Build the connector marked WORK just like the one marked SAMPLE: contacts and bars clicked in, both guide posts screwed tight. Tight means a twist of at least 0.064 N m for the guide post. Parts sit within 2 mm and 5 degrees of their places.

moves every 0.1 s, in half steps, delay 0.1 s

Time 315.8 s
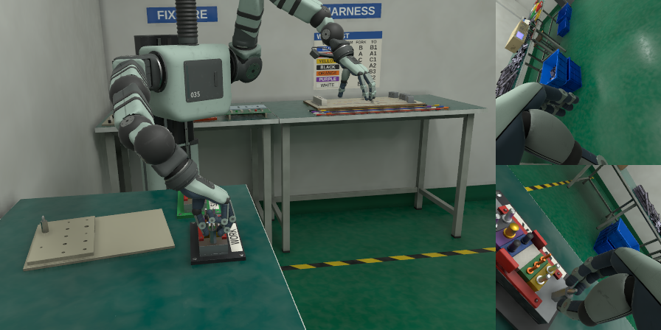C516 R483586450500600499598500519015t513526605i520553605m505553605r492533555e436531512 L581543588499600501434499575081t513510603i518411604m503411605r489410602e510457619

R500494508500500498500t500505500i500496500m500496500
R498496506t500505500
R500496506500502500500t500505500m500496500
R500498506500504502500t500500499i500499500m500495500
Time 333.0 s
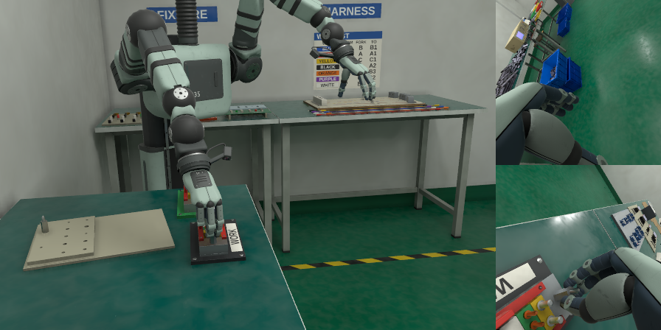C516 R483586451501600500526500403002t511531604i520548605m504543604r492534551e445492521 L581543588499600501434499575081t513510603i518411604m503411605r489410602e510457619

R502496502498616502500t505514495i498491497m501497498r500500498
R502496502498580502500
R502496504500534500500t506512496i499494498m500497498
R502494502t502505499i499498499m500498499
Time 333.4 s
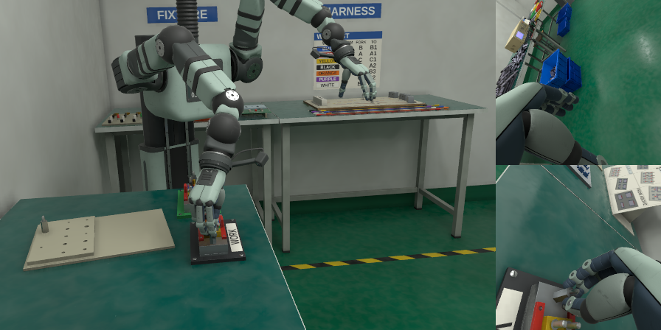C516 R483586451499600499461499408002t509531604i520547605m505544604r492534549e460501526 L581543588499600501434499575081t513510603i518411604m503411605r489410602e510457619

R502490502500496498500t500499500i499500500m500499500r500500501
R500484502500456500500i499501500m500499500
R502478502500410500500t501499500i500501500m500500499
R502476504500386500500i500501499
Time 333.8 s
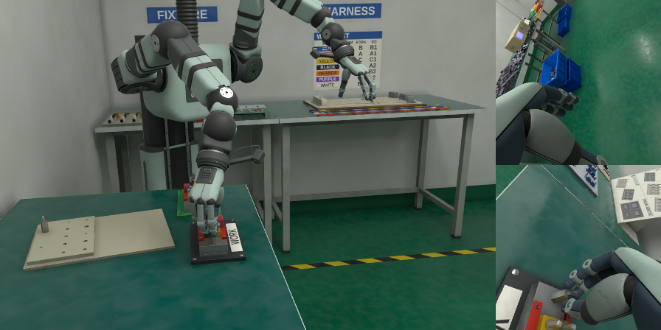C516 R483584450500600499480499402006t508528604i520549605m505545605r492534550e458498525 L581543588499600501434499575081t513510603i518411604m503411605r489410602e510457619

R502484504502380498500t500498500i500503500m499503500
R500492502502380500500t502497500i500504500m500507501r500500502
R500498502500380500500t503497500r500500504
R500506502500382500500m501505500r500500504
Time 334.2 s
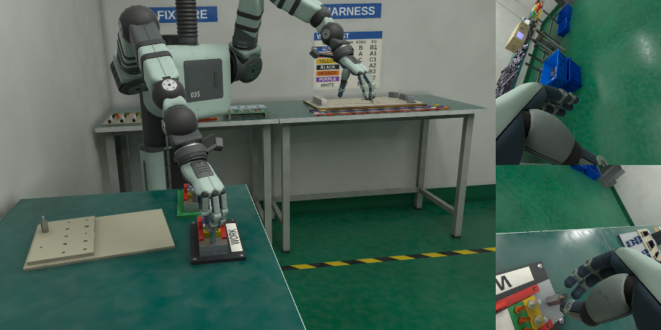C516 R484581450500600499570499428012t510526604i520552605m504550605r492534552e438492518 L581543588499600500434499575081t513510603i518411604m503411605r489410602e510457619

R498510504500386500500t502499500m501503500r500500503
R496512504500408500500r500500502
R494512504500438500500t501500500e477592477
R498510504500456500500e485580485
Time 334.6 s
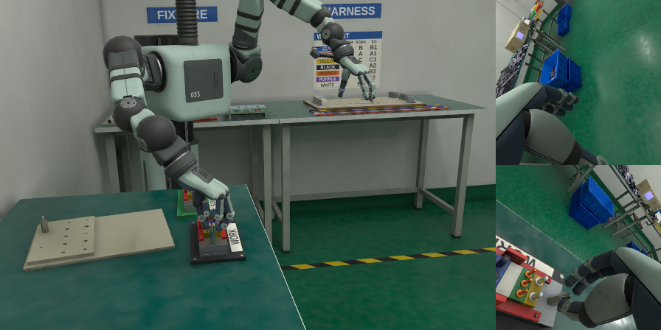C516 R483583450500600498598500482015t512526604i520553605m505553605r492534555e433506512 L581543588499600501434499575081t513510603i518411604m503411605r489410602e510457619

R500506504500460500500e498582492
R500508504500460502500
R498508502500462502500e543600512
R498506506502476500500e539564516
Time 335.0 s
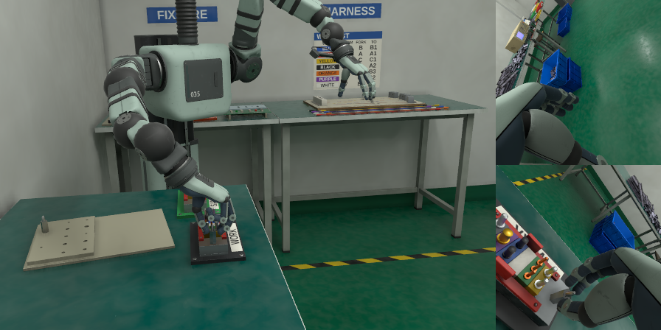C516 R483586450499600498599501512015t512526604i520553605m505553605r492534555e432523511 L581542588500600500434499575081t513510603i518411604m503411605r489410602e510457619

R499498510
Rt500504500i500496500m500496500
hold
Rt500504500i500496500m500496500
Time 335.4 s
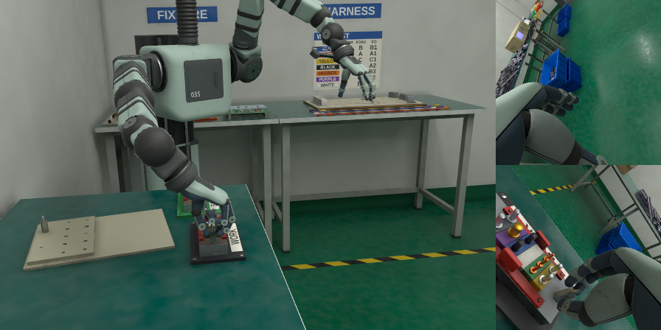C516 R483586450500600499598500519011t512527604i520551605m505551605r492534555e436531512 L581543588499600501434499575081t513510603i518411604m503411605r489410602e510457619

R500498506498502500500t500504500i500497500m500496500
Rt500499500i499500500m500495500
Rm500495500
Rt501506498i499497499m500499499
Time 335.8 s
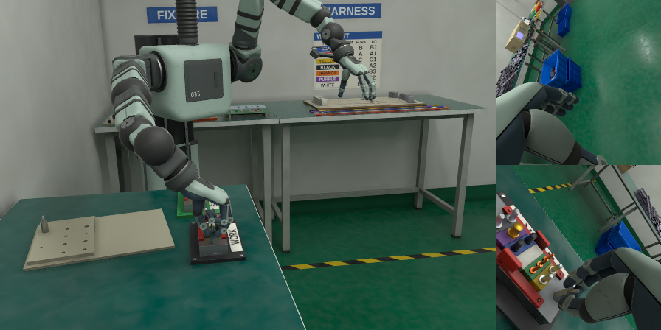C516 R483586450500600498598500518008t512527605i520550606m505547606r492534555e435530512 L581543588499600501434499575081t513510603i518411604m503411605r489410602e510457619

Rt501512497i499493498m500498498r500500498
Rt501513496m500498498
Rm500497498r500500497
hold
R500498508m499496498r500500498
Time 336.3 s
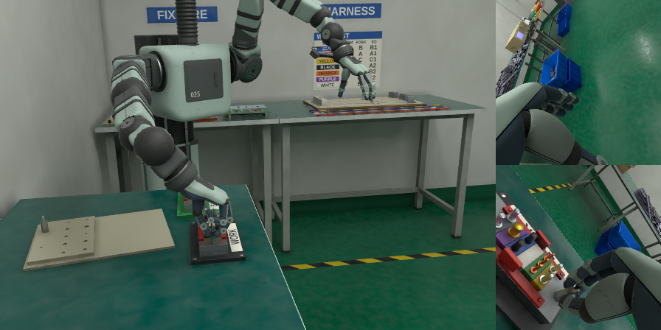C516 R483586450500600498598500518006t513530604i520549605m505547605r492534553e435530512 L581542588499600501434499575081t513510603i518411604m503411605r489410602e510457619

Ri499493498r500500498
hold
Rt501513496m500495498r500500498
Rr500500498
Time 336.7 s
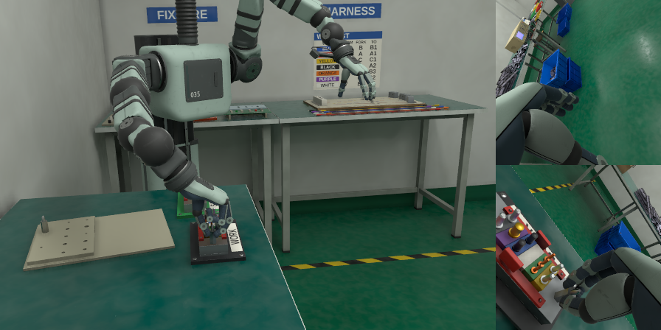C516 R483586450500600498598500518005t512530604i520548605m504547605r492534550e435529512 L581542588499600501434499575081t513510603i518411604m503411605r489410602e510457619

R502496506500506500500t502515494i498493497m500495497
R502496506500522500500t502518493i498491496m500494496r500501498
R502496506500536500500m500494497
R500496506500542498500i498492497
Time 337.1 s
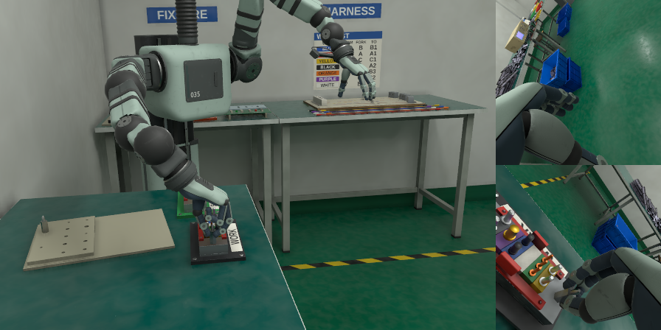C516 R483586450500600499600500508004t512531604i520547605m505546604r492534548e432525511 L581542588500600501434499575081t513510603i518411604m503411605r489410602e510457619

R500496506500542498500r500501499
R502496506500540500500
R502496506500538500500t505515494i498494497r499501499e494454506
R502496504500538500500t507517493i498493497m500492496
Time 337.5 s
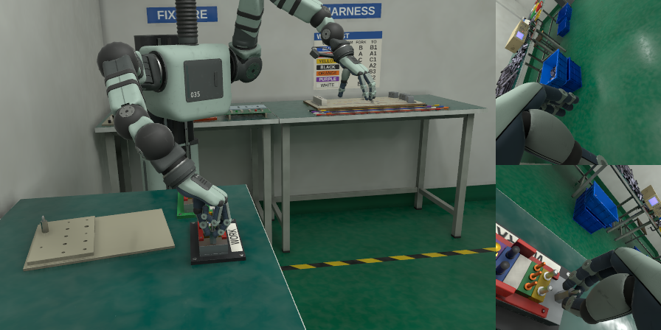C516 R483586450500600499597499475003t508531604i520546605m505547605r492535547e429507512 L581542588499600501434499575081t513510603i518411604m503411605r489410602e511457619

R502496504500540500500
R502496504500540500500
R502496504500534500500
R500496504500524500500t510517494
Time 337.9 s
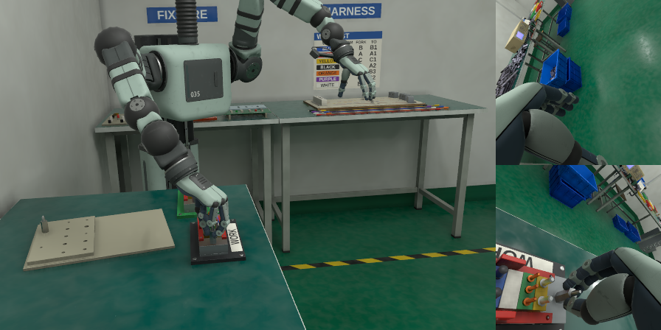C516 R483586450500600499588499452003t507532603i520546605m506548605r491536546e429501513 L581543588499600501434499575081t513510603i518411604m503411605r489410602e511456619

R500496504500516500500
R502496504500514500500t512516494m499490495
R502496504500514500500
R502496504500512500500
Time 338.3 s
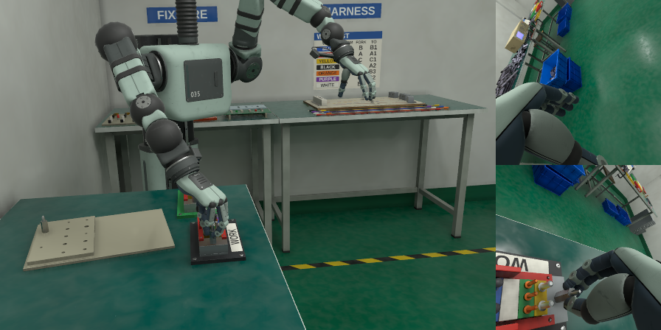C516 R483586450501600499581499441003t507532603i520546605m506548605r491536546e429499514 L581543588499600501434499575081t513510603i518411604m503411605r489410602e510456619

R502496506500512500500t513517493m498490495
R502496506500514500500
R502496506500514500500t514517493
R502496506500512500500
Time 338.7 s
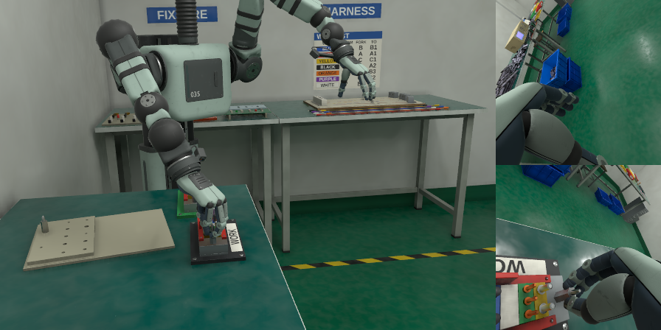C516 R483586450501600499575499434002t507532603i520546605m505547605r491536546e430497514 L581542588500600501434499575081t513510603i518411604m503411605r489410602e510456619

R504496506500512500500t514516494i497491496m500494497
R504496504500512500500
R504496504500514500500
R504496504500514500500
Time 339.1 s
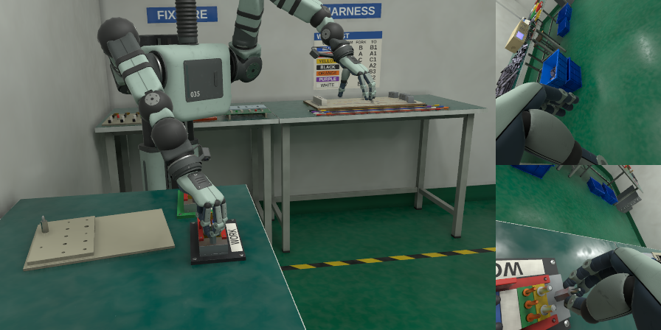C516 R482586450501600499569499427000t508533603i520547605m504545604r491536546e430496515 L581542588499600501434499575081t513510603i518411604m503411605r489410602e511456619

R504496504500514500500
R504496504500512500500
R504496504500512500500
R504496504500514500500
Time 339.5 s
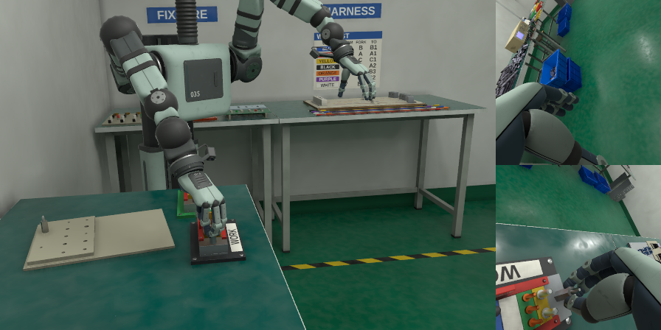C516 R482586450500600499561499421000t508533603i520547605m504545604r491536546e432496515 L581542588499600501434499575081t513510603i518411604m503411605r489410602e511456619

R504496504500514500500
R504496504500512500500
R504496504500512500500
R500498504500498500500
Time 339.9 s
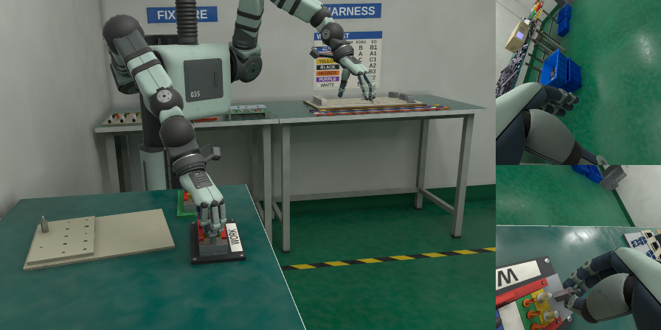C516 R483586450500600499554499416000t507533603i520547605m504545604r491536546e433495516 L581543588499600501434499575081t513510603i518411604m503411605r489410602e511457619

hold
hold
hold
hold
R502496502500514500500
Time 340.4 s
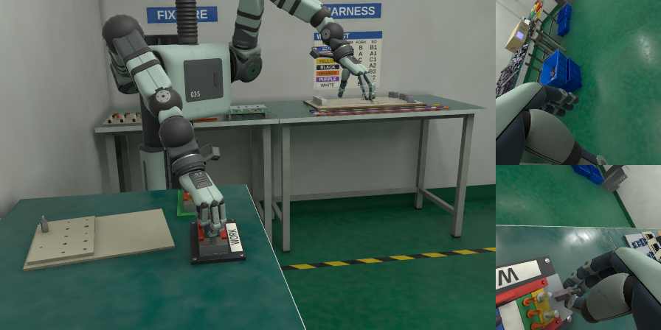C516 R483586450500600499556499417000t507534603i520547605m504545604r491536546e433495516 L581542588499600501434499575081t513510603i518411604m503411605r489410602e511456619

R504494502500526500500i497489496
R504494502500530502500
R504494502500528500500
R502494502500522500500
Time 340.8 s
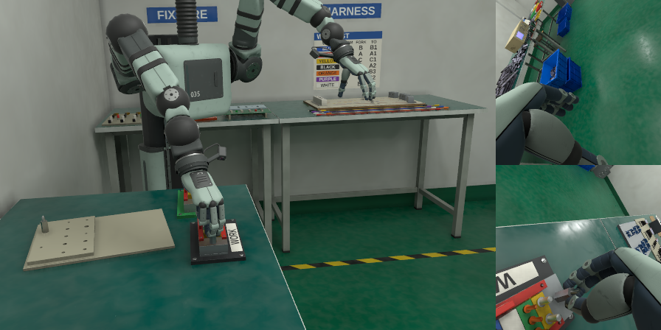C516 R483586450500600500541500409000t506533603i520546605m504546604r491536546e436494517 L581543588499600501434499575081t513510603i518411604m503411605r489410602e511457619

R502494502498516500500t508515494i499493497
R500498504500494500500
hold
hold
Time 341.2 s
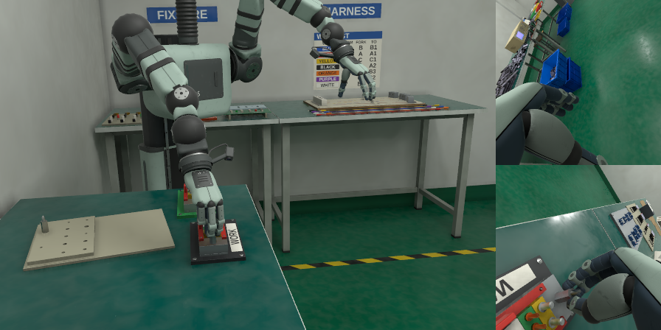C516 R483586451500600500538500408000t505535602i521545604m504546604r491536546e436494517 L581543588499600501434499575081t513510603i518411604m503411605r489410602e510456619

hold
hold
R500496500t509508498i498497499m501497499
R500496498m501496499
R500492498t508505498i498499499m500499499r501500502
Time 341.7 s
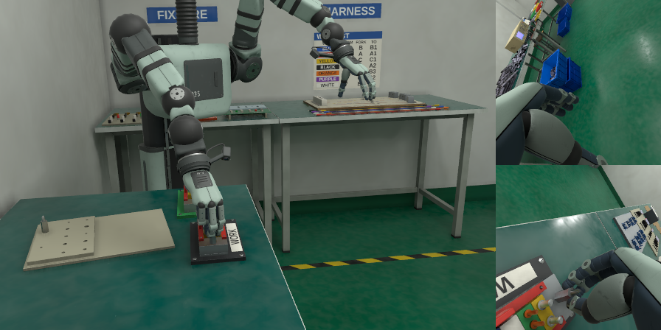C516 R483586450500600500539500408000t505534603i521546605m505546604r491536546e436495517 L581542588499600501434499575081t513510603i518411604m503411605r489410602e511456619

R500488500t507499500i499503500m500503500r501499504
R502482500t507494502i500505501m500506501r501498508
R502474500t508496502i500503501m501504502
R502474506498502500500t507495501i500504500m501505501
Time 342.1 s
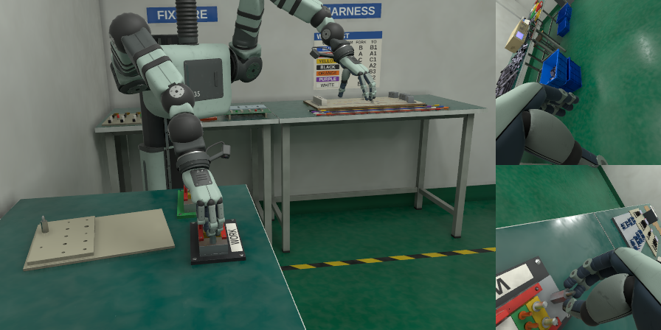C516 R483585450500600500539500408009t508528604i520550605m505550604r492534552e436494517 L581543588499600501434499575081t513510603i518411604m503411605r489410602e511457619

R500480508r500500502
R500490506t500498500i500502500m500502500
hold
hold
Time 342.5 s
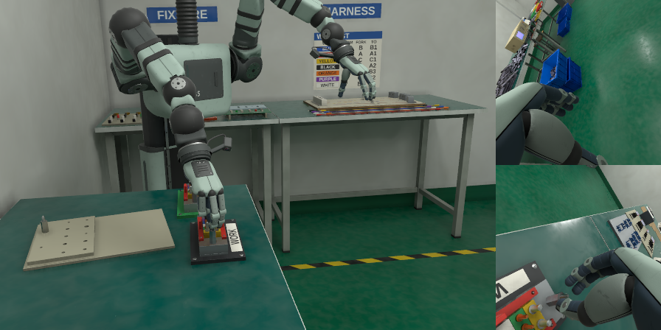C516 R483581450500600499538499407015t513525605i520553606m505553605r492534555e436491518 L581543588499600501434499575081t513510603i518411604m503411605r489410602e511457619

hold
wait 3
R498498500
hold
R500500500
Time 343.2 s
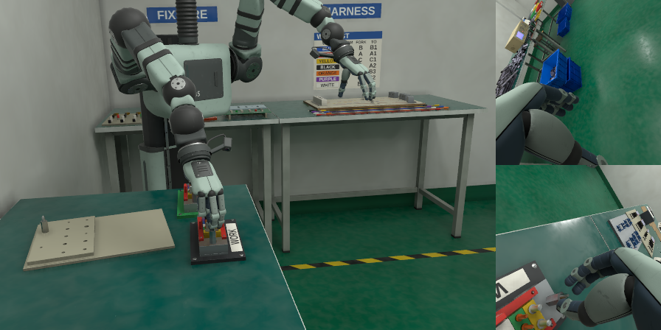C516 R483581450500600499538499407015t513525605i520553606m505553605r492534555e436491518 L581543588499600501434499575081t513510603i518411604m503411605r489410602e511456619

hold
hold
R488486505
R473476511t500499500i500501500m500501500
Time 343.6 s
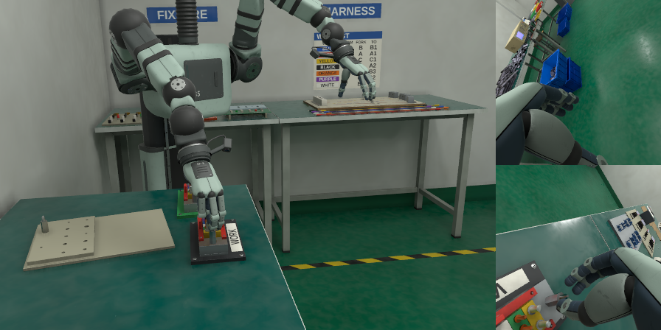C516 R483581450500600499538499407015t513525605i520553606m505553605r492534555e435491518 L581543588499600501434499575081t513510603i518411604m503411605r489410602e511457619

R445478519500502500500t500496500i500504500m500504500
R421486526t500495500i500505500m500505500
R406494531500504500500
R400498533500504500500
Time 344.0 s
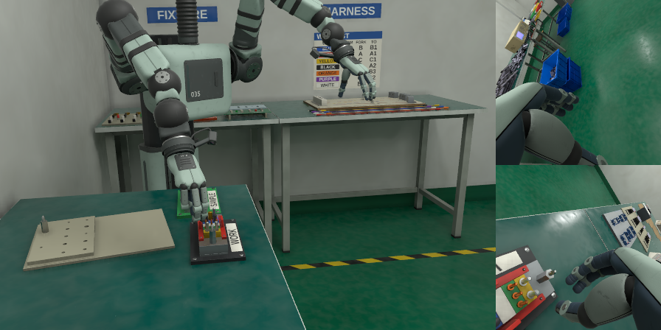C516 R473578453500600499537499407021t513522605i520556606m505556605r492534555e427486519 L581543588499600500434499575081t513510603i518411604m503411605r489410602e510456619

R398500533500504500500
R398502533
R398502533500504500500
R398500533
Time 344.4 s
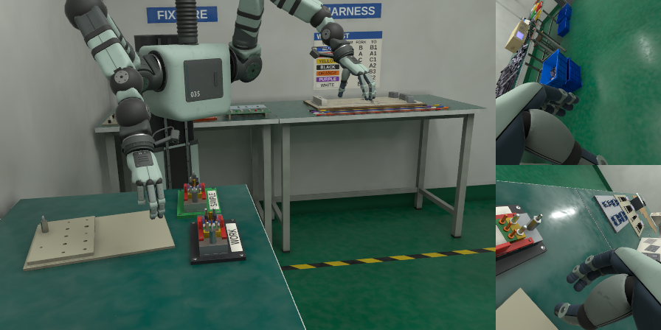C516 R451578460500600499535499406025t513521605i520558606m505558605r492534555e409481522 L581543588499600501434499575081t513510603i518411604m503411605r489410602e511457619

R398500533500504500500e418496530
R398500533
R400502535502502502500e456484534
R400502535502504502500e492470530
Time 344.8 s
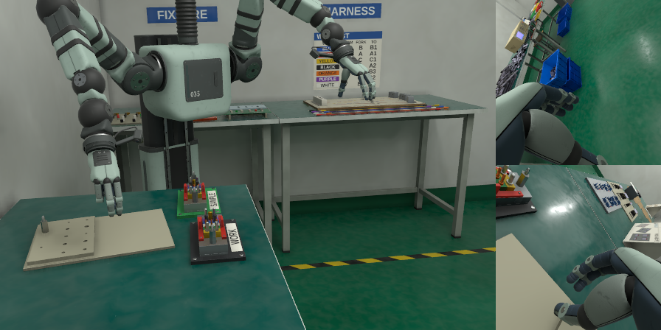C516 R430579466500600499532499405025t513521605i520558606m505558605r492534555e392479529 L581542588499600501434499575081t513510603i518411604m503411605r489410602e511457619

R400500533e511468523
R400500533500504500500e515474515
R402502531500504500500e520484503
R408502529500504500500e522494493
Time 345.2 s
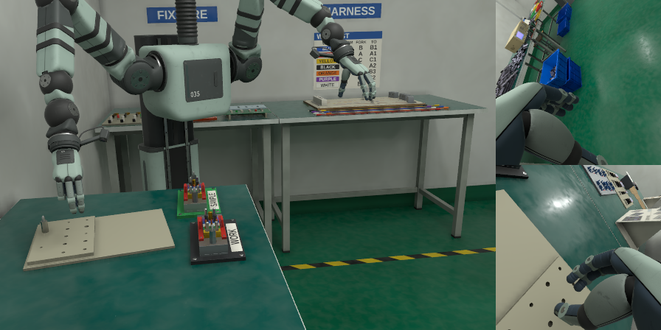C516 R409580473500600500530500405025t513520605i520558606m505558605r492534555e391473534 L581543588499600501434499575081t513510603i518411604m503411605r489410602e511457619

R425506524e521504485
R441510519500502500500e517514479
R463514514e509518478
R479516509e505518482
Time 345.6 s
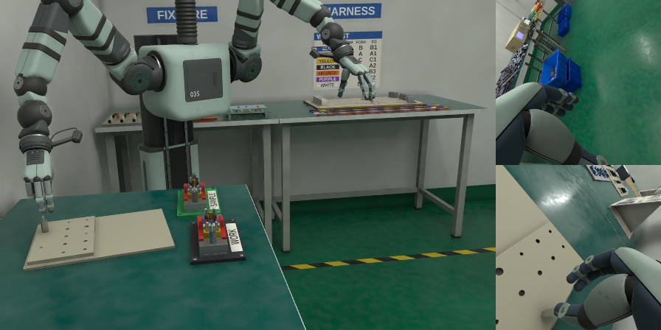C516 R392582477500600500528500404025t513520605i520558606m505558605r492534555e395474532 L581542588499600501434499575081t513510603i518411604m503411605r489410602e511457618

R492510506
hold
hold
hold
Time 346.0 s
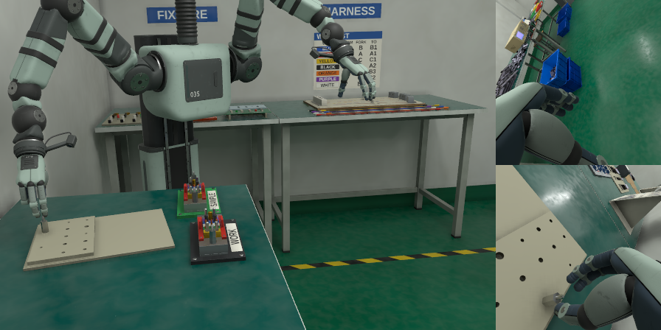C516 R389584478500600500528500404025t513520605i520558606m505558605r492534555e396476530 L581543588499600501434499575081t513510603i518411604m503411605r489410602e511457619

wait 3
R502498502
hold
hold
R500498502
R500500502
R498514502
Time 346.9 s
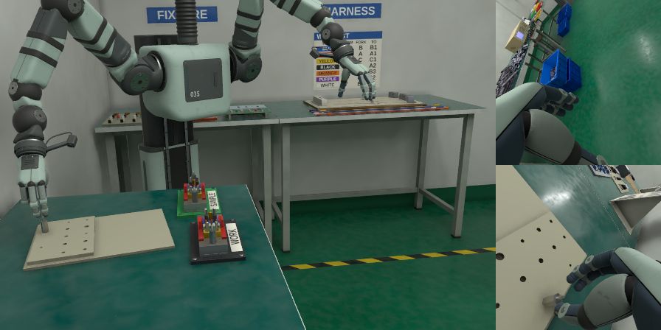C516 R389584478500600500528500404025t513520605i520558606m505558605r492534555e396476530 L581543588499600501434499575081t513510603i518411604m503411605r489410602e511457619

R498528502
R498530502
R500524502
R500512502
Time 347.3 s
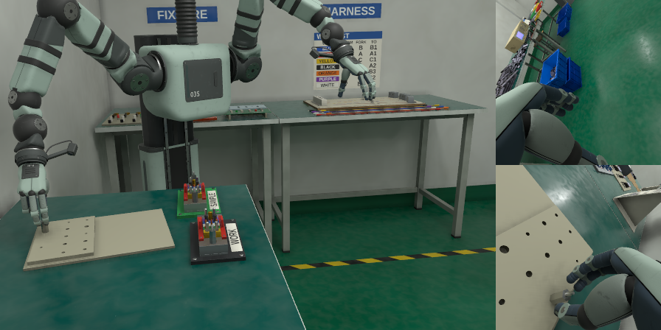C516 R389590478500600500528500404025t513520605i520558606m505558605r492534555e394479528 L581542588499600501434499575081t513510603i518411604m503411605r489410602e511457619

hold
hold
Rt500503500i500497500m500498500
Rt500506500i500494500m500495500
Rt500506500i500494500m500495500
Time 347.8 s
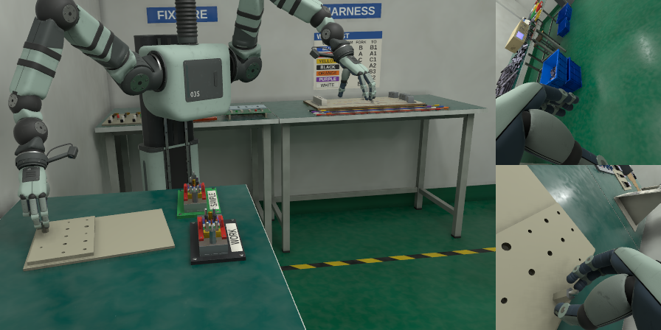C516 R389591478500600500528500404024t513521605i520558606m505558605r492534555e393481527 L581543588499600501434499575081t513510603i518411604m503411605r489410602e511457619

Rt500505500i500494500m500494500
Rt500505500i500494500m500494500
Rt500505500i500494500m500494500
Rt500505500i500493500m500494500
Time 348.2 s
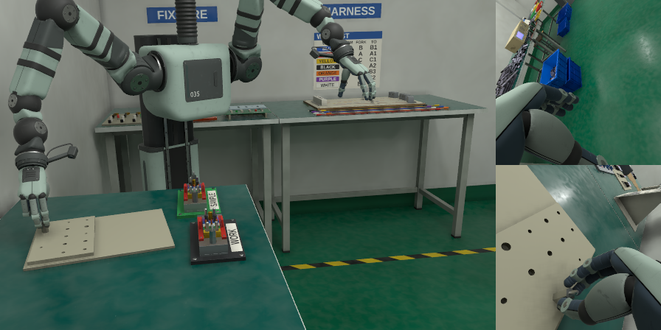C516 R389591478500600500528500404011t513527605i520550606m505551606r492534555e393481527 L581543588499600501434499575081t513510603i518411604m503411605r489410602e511457619

Rt500500499i499498499m500494499
Rt500504499i499496499m500498499
R500500502t501509497i498496498m500498498r500500499
Rt501515496i499494498m499497498r500500497
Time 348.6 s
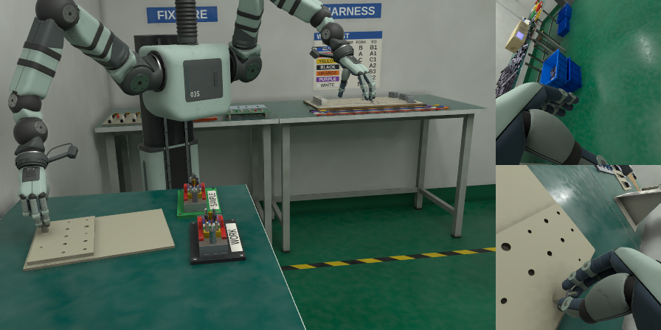C516 R389591478500600500528500404007t513528605i520547606m506547606r492534555e393481527 L581543588499600501434499575081t513510603i518411604m503411605r489410602e511457619

Rt501515495i498493497m499495497
Rt501513496
Rr500500498
Rr500500498
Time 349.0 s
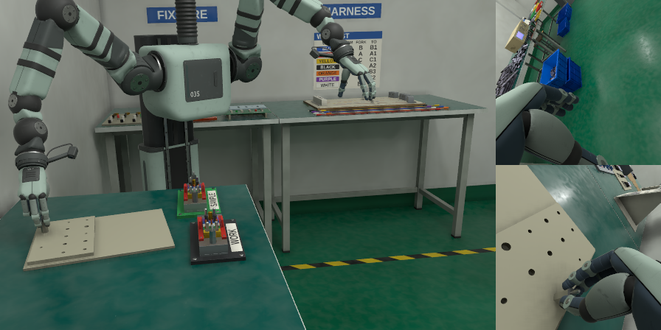C516 R389591478500600500528500404004t512530604i520547606m505547605r492534552e393481527 L581543588499600501434499575081t513510603i518411604m503411605r489410602e511457619

hold
Rr500500498
hold
R500494502r500500498
R500492502
R500486502
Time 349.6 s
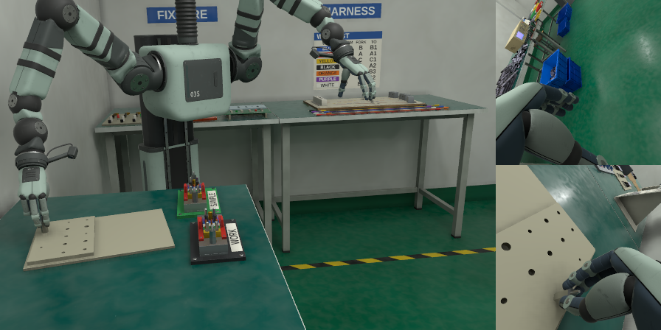C516 R389591478500600500528500404004t512530605i520547606m505547605r492534549e393481527 L581543588499600501434499575081t513510603i518411604m503411605r489410602e511457618

R504482504498498500500r499501499
R522480505498490500500
R544480506500478500500
R572482506500460500500
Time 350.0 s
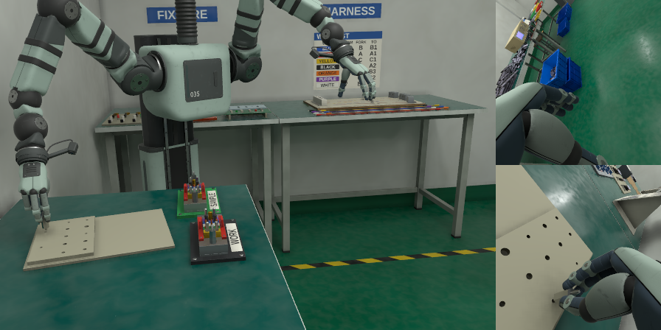C516 R391588478500600499531499405004t512530605i520547606m505547605r491535548e395479528 L581542588500600501434499575081t513510603i518411604m503411605r489410602e511457619

R592486507500446500500r500501499
R602490509500438500500
R604490509500436500500
R606490510500436500500
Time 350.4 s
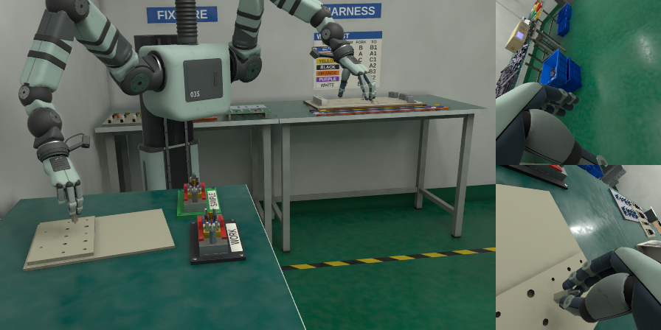C516 R409585479499600499562500422004t512530605i520547606m505547605r491536547e400477527 L581543588499600501434499575081t513510603i518411604m503411605r489410602e511457618

R606490510500438500500
R606492510500438500500
R604492509500436500500
R604490509500436498500
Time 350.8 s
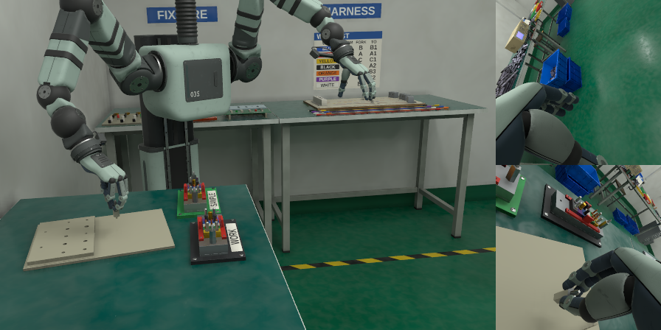C516 R431583481499600499591500458004t512530605i520547606m505547605r491536547e410478524 L581542588500600501434499575081t513510603i518411604m503411605r489410602e511457618

R604490509500438498500
R604492509500438500500
R602492509500438500500
R598492509500440500500
